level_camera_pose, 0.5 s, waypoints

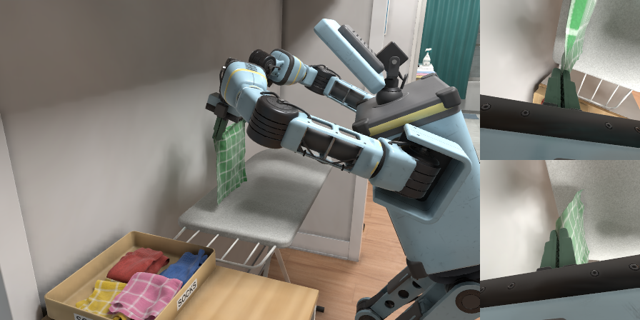R 13 311 1363, -29 95 13, 87 32 -36, 2. L -72 321 1164, -30 94 13, 87 33 -37, 2. Base. Camera 1466, 0 33 95, 100 1 0
R503578591471595513587532464002 L482580541470594513587533463002 B500500500

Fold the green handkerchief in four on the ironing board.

R498578593469594513587534464000 L476580544468594514586535463001
